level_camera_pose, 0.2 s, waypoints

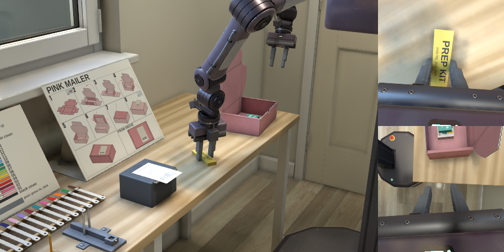R 354 529 2059, -18 91 -38, -91 0 42, 34. L 56 698 1547, -7 99 14, 89 0 45, 31. Base. Camera 713, 0 36 93, 100 -1 0
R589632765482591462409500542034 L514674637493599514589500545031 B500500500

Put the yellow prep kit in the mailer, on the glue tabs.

L514667637493599514589500545026
